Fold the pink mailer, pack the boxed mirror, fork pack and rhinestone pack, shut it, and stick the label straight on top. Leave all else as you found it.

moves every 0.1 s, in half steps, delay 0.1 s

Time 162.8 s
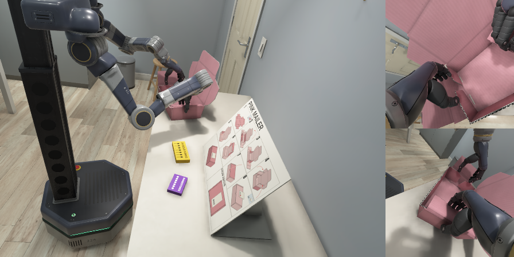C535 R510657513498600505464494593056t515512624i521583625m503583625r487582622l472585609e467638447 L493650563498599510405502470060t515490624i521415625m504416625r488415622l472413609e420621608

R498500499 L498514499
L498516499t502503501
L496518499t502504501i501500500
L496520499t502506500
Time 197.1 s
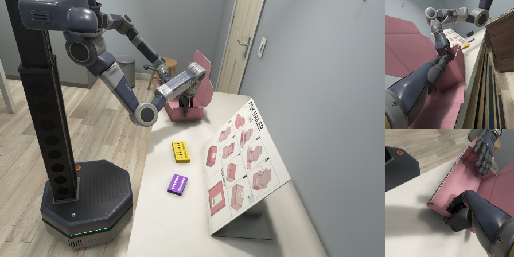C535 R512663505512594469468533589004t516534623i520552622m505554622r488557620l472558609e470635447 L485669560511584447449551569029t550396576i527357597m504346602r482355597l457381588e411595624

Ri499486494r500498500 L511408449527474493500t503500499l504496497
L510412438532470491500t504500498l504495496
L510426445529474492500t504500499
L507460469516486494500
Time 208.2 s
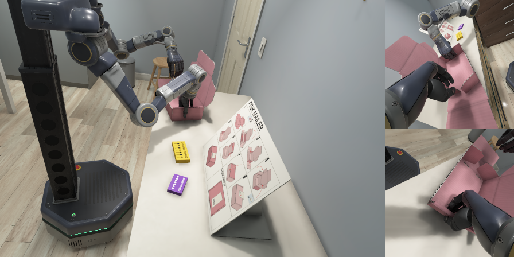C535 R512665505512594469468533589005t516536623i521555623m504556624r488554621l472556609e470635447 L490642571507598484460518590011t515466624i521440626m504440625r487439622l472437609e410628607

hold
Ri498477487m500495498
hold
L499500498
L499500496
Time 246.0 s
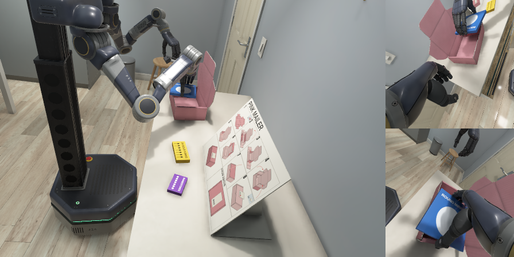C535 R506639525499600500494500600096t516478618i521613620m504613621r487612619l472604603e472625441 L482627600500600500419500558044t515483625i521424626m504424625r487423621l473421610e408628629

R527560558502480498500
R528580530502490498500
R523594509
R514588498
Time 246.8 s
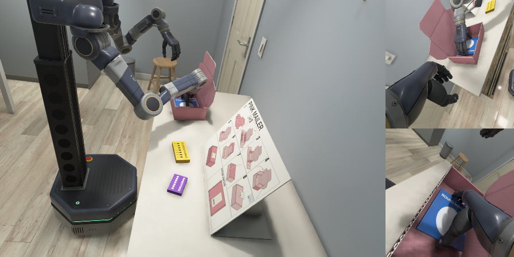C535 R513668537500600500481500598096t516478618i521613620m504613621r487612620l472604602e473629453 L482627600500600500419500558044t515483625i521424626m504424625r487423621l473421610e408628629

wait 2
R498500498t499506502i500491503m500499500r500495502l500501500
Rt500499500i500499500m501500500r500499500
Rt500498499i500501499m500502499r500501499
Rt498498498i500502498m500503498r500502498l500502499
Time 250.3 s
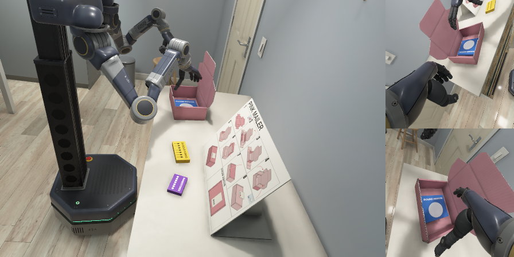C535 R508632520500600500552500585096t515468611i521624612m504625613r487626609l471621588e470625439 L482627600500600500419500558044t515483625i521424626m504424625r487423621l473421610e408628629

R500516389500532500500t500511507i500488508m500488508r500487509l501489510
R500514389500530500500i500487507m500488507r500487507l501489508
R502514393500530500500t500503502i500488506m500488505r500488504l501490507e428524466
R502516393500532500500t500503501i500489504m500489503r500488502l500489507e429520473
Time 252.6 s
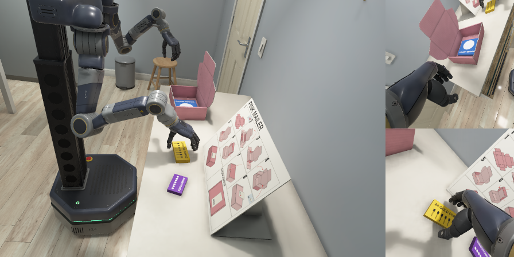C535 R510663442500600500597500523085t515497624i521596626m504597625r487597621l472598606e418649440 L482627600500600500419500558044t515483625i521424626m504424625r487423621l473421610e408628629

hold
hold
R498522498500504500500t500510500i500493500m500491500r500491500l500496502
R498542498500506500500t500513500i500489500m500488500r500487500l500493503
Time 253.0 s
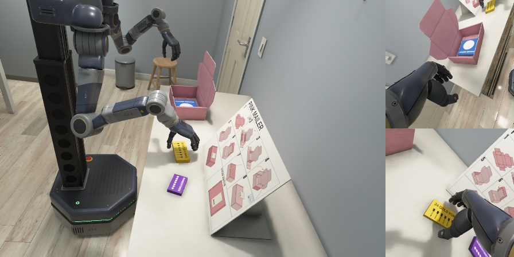C535 R510665441500600500598500522081t515499624i521595626m504595625r487595621l472597606e418649441 L482627600500600500419500558044t515483625i521424626m504424625r487423621l473421610e408628629

R498530500500504500500t500513500i500490500m500488500r500487500l500492503
Rt500512500i500490500m500488500r500488500l501489502
R498500498t500511500i500489500m500488500r500489500l500487501
Rt500509500i500489500m500495500r500495500l500488500
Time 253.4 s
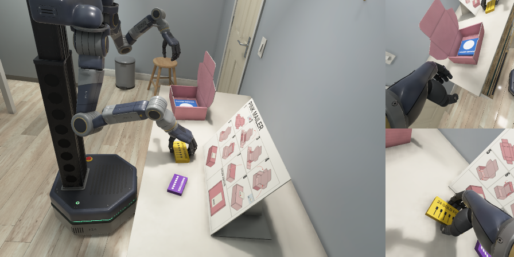C535 R510668441500600500598500520054t515512624i521582626m504581625r487580621l473585610e417651444 L482627600500600500419500558044t515483625i521424626m504424625r487423621l473421610e408628629

Rt500503500i500501500m500501500r501500500l500496500
Rt500513498i500499499m500500499r500499500
Rt500521497i499494499m500497499
Rt500521497i499491499m500494499
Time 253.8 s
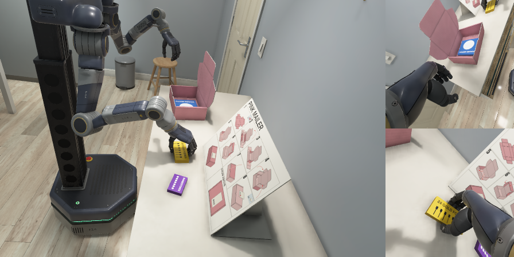C535 R510669441500600500598500520052t516515624i521581625m504581625r487580622l473579610e417650444 L482627600500600500419500558044t515483625i521424626m504424625r487423621l473421610e408628629

Rt500521496i500487498m500491498r501497499l500498500
Rm500490498r501496499l500497500
hold
Rt499522496m500492499r500497500
hold
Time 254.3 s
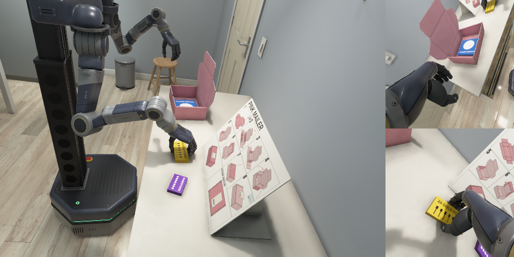C535 R510669441500600500598500520050t516515624i521580625m504579625r488579621l473576610e417651444 L482627600500600500419500558044t515483625i521424626m504424625r487423621l473421610e408628629

hold
R498476498
R499450496
R499438496
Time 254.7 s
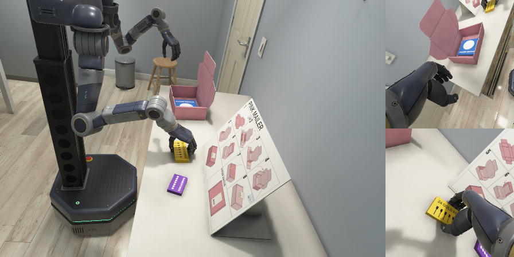C535 R510667441500600500598500520050t515515624i521580625m504580625r487579622l473576610e417650443 L482627600500600500419500558044t515483625i521424626m504424625r487423621l473421610e408628629

R498434498
R498428500
R498428500
R498454500
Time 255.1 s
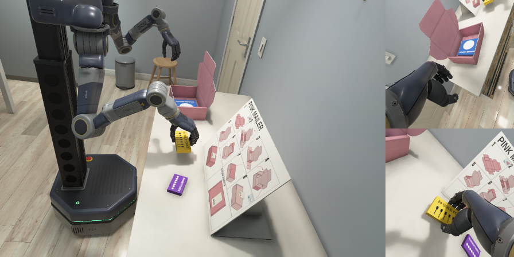C535 R510652441500600500598500520050t515515624i521580625m504580625r487579622l473576610e422645433 L482627600500600500419500558044t515483625i521424626m504424625r487423621l473421610e408628629

R498484500
hold
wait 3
R498500498
hold
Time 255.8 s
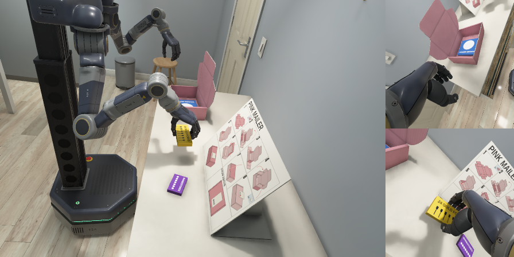C535 R510646441500600500598500520050t515515624i521580625m504580625r487579622l473576610e425643429 L482627600500600500419500558044t515483625i521424626m504424625r487423621l473421610e408628629

R498500500
R498500500
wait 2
R497494542500478500500e509494491
R497490584500456500500e522490487
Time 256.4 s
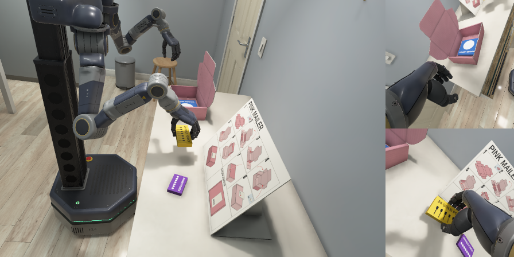C535 R510647440500600500598500520050t515515624i521580625m504580625r487579622l473576610e425643429 L482627600500600500419500558044t515483625i521424626m504424625r487423621l473421610e408628629

R497490600500448500500e532488488
R497490600500448500500e538486491
R495490598500448500500e545484492
R495490598502448500500e551482493
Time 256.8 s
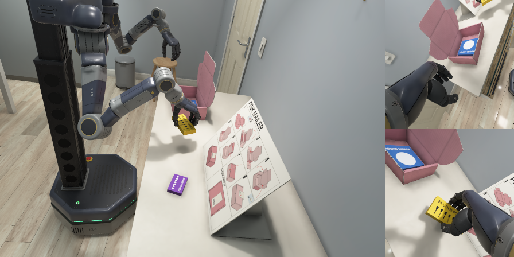C535 R510645461500600500584500554050t515515624i521580625m504580625r487579622l472576610e431640427 L482627600500600500419500558044t515483625i521424626m504424625r487423621l473421610e408628629

R497490598502448498500e559478496
R497490598502448498500
R495490598500448500500
R497490598500448500500
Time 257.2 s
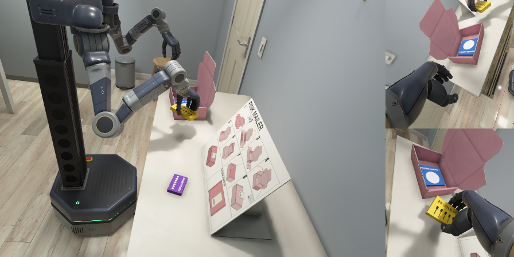C535 R509643483500600500556500583050t515515624i521580625m504580625r487579622l472576610e444636426 L482627600500600500419500558044t515483625i521424626m504424625r487423621l473421610e408628629

R497490598502448500500
R497488598502448498500
R498488596502448498500e575462540
R498492595502450500500e572460548
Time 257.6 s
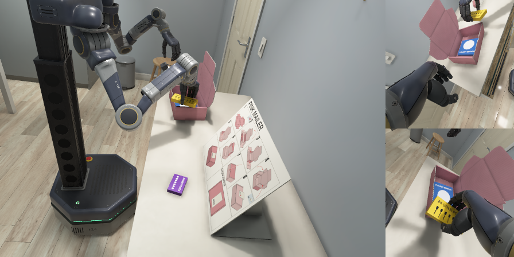C535 R509641505500600500519500598050t515515624i521580625m504580625r487579622l472576610e462629432 L482627600500600500419500558044t515483625i521424626m504424625r487423621l473421610e408628629

R505510585502456500500
R513530572502464498500
R523558543500480498500
R526580516
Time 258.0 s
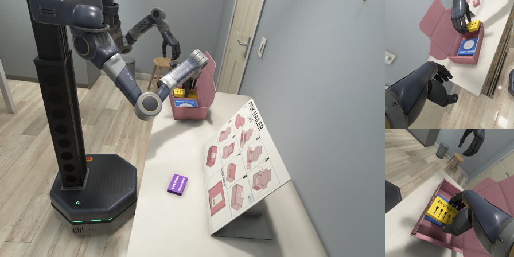C535 R511645526500600500482500598050t515515624i521580625m504580625r487579622l472576610e475623445 L482627600500600500419500558044t515483625i521424626m504424625r487423621l473421610e408628629

R518582500502500500500
R506570497e481522504
R500550498e488514500
R498530498
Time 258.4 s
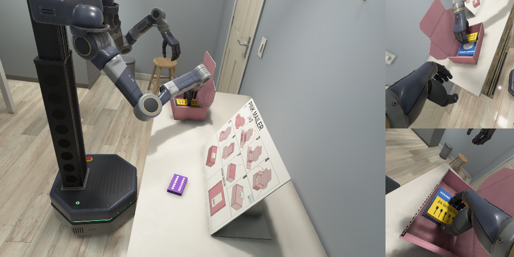C535 R515660527499600500481499598050t515515624i521580625m504580625r487579622l472576610e472627447 L482627600500600500419500558044t515483625i521424626m504424625r487423621l473421610e408628629

R496514498
R498502498
hold
hold
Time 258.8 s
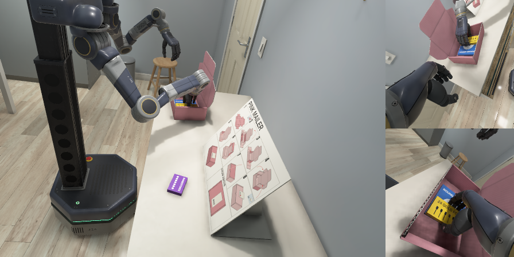C535 R515664527500600500482500598053t515513625i521581625m504580626r487580622l472576610e471628447 L482627600500600500419500558044t515483625i521424626m504424625r487423621l473421610e408628629

Rt499517498i499492500m501494499
Rt500506500i500497500m500498500r500499500
Rt500499500i500501500m500501500r500501500l500501500
Rt500498500i500502500m500502500r500502500l500503500
Rt500497500i500503500m500503500r500504500l500504500
Rt500496500i500504500m500504500r500505500l500505500
Rt500491500i500509500m500509500r500509500l500511499
Ri500507500m500507500
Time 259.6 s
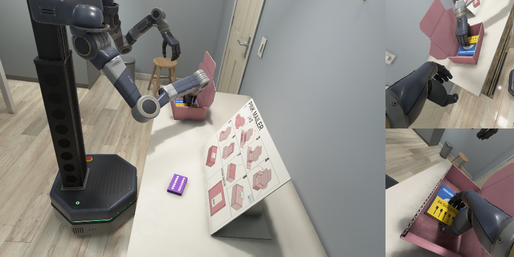C535 R515664526500600500482500598060t515510625i521585625m504584626r487584622l472581610e471628447 L482627600500600500419500558044t515483625i521424626m504424625r487423621l473421610e408628629

Ri500504500
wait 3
Rl501501500
hold
R498494500l500501500
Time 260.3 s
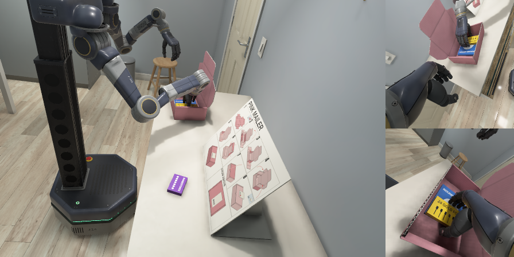C535 R515664526500600500482499598073t515503624i521590625m504590626r487590622l472590609e471628447 L482627600500600500419500558044t515483625i521424626m504424625r487423621l473421610e408628629

R498470500l499502499
R496442498
R492422497
R488414496500502500500t500501500
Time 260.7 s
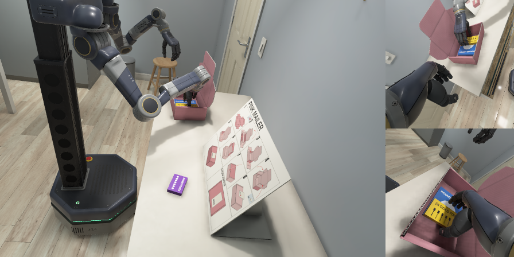C535 R514658526500600500482499598073t515503624i521590625m504590626r487590622l473590609e473626447 L482627600500600500419500558044t515483625i521424626m504424625r487423621l473421610e408628629

R485418492500510500500e516472486
R483432488500520500500e507480479
R484452486500536500500
R486470484500550500500
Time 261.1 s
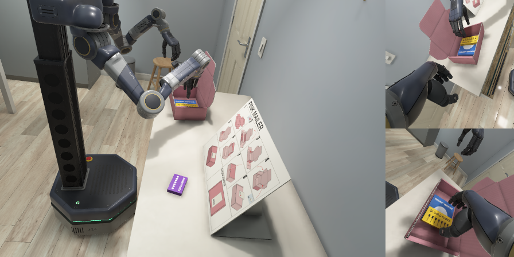C535 R511639525500600500493500600072t515503624i521590625m504590626r487590622l473589609e475622442 L482627600500600500419500558044t515483625i521424626m504424625r487423621l473421610e408628629

R488478482500554502500
R486480482500556502500
R486478484500556500500
R488480484500552500500
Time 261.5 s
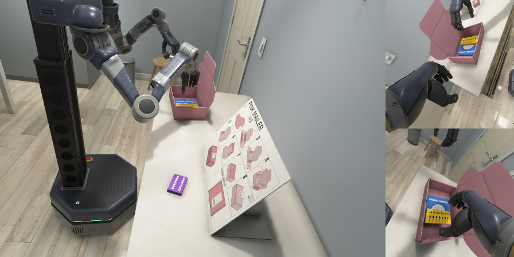C535 R509635521500600500530500596072t515503624i521590625m504590626r487590622l473589609e471624439 L482627600500600500419500558044t515483625i521424626m504424625r487423621l473421610e408628629

R491488489500532500500
hold
hold
hold
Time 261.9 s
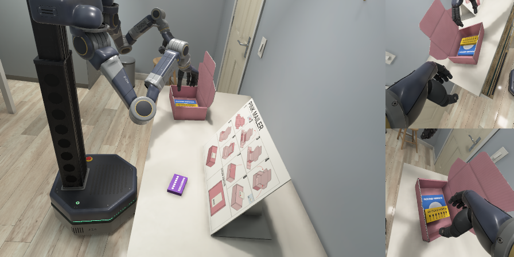C535 R508632519500600501552499585072t515503624i521590625m504590626r487590622l473589609e469625438 L482627600500600500419500558044t515483625i521424626m504424625r487423621l473421610e408628629

R500504454500512500500t500496500i500504500m500504500r500504500l499506498e473508472
R500508409500526500500e446520453
R498508391500532500500e433528453
R500508393500532500500e432526463
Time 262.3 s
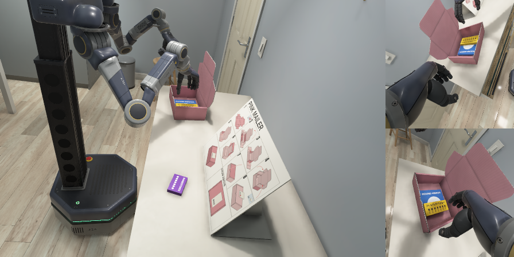C535 R508634507500600500563500578079t515500624i521594626m504593626r487594622l472594607e460629430 L482627600500600500419500558044t515483625i521424626m504424625r487423621l473421610e408628629

R501508395500530500500e433524469
R501510395500530502500e435520475
R500510395498532502500e436518480
R500508395498532500500
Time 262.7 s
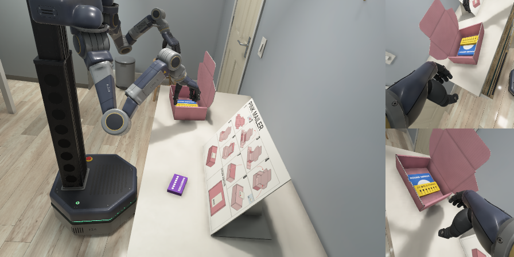C535 R508636483500600501580500561080t515499624i521594625m504594626r487594622l472595607e444634425 L482627600500600500419500558044t515483625i521424626m504424625r487423621l473421610e408628629

R502508395498530500500
R502508395500530500500
R500510395500530500500
R500510395498530502500e461504493
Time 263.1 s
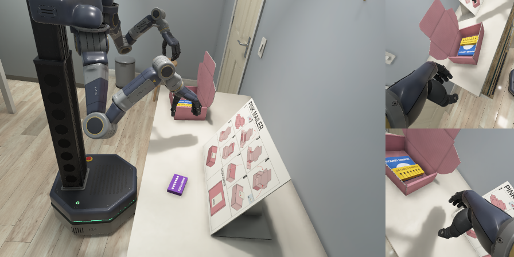C535 R509638463500600501590499543080t515499624i521594625m504594626r487594622l472595607e435637424 L482627600500600500419500558044t515483625i521424626m504424625r487423621l473421610e408628629

R501508395498532502500e467498490
R502508395498532500500e471500492
R499510397500530500500e474500495
R499508397500530500500e481498493
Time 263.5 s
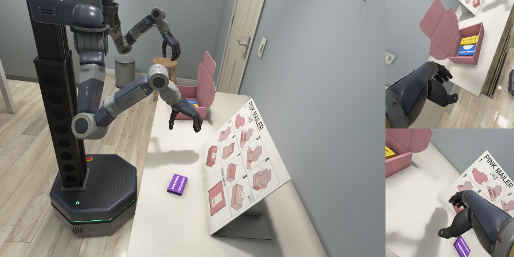C535 R509640437500600501599500517080t515499624i521594625m504594626r487594622l472595607e425638422 L482627600500600500419500558044t515483625i521424626m504424625r487423621l473421610e408628629

R501508395498532500500e485494492
R501508395498532500500e489492489
R499508397500530500500e492492487
R499514399500530500500e493492489
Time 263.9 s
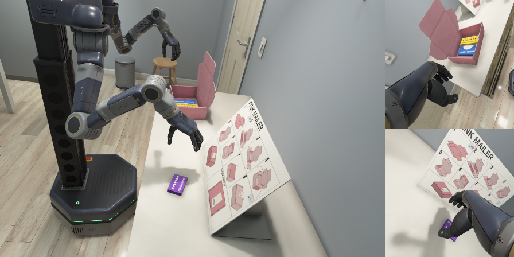C535 R510642414500600501600500493080t515499624i521594625m504594626r487594622l472595607e422636420 L482627600500600500419500558044t515483625i521424626m504424625r487423621l473421610e408628629

R501536415498526500500
R500560437498520500500
R498584467
R499590492
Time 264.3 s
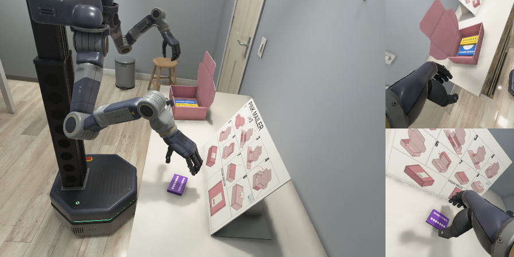C535 R510652397499600501597501476080t515499624i521594625m504594626r487594622l472595607e420639423 L482627600500600500419500558044t515483625i521424626m504424625r487423621l473421610e408628629

R499558504
R498518504
R498500502
hold
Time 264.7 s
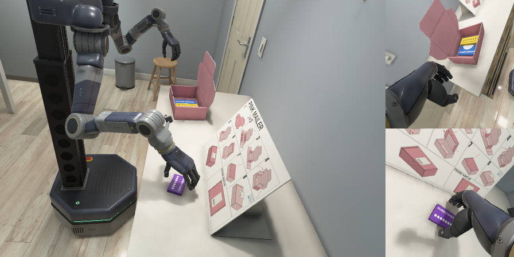C535 R510663397499600500597501476080t515499624i521594625m504594626r487594622l472595607e419642427 L482627600500600500419500558044t515483625i521424626m504424625r487423621l473421610e408628629

hold
hold
hold
R498498502
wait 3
R498520502500504498500t500508500i500492500m500492500r500492500l501492502
